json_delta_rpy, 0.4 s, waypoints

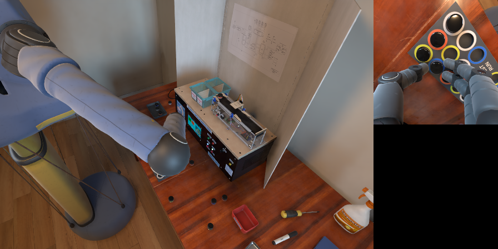R 454 -428 38, 1 0 -100, -60 80 0, 29, tips 0 -27 177, 15 25 178, -15 25 178. Base. Camera 91 -1060 1077, 43 56 -71, 80 -60 1

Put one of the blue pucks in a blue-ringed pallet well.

{"arm": {"position": {"x": 0.1, "y": -0.5, "z": 7.4}, "grip": 0.21, "thumb": {"thumb_x": 0.0, "thumb_y": -1.2, "thumb_z": 0.0}, "index": {"index_x": 0.0, "index_y": 1.1, "index_z": 0.0}, "middle": {"middle_x": 0.0, "middle_y": 2.6, "middle_z": 0.0}}}
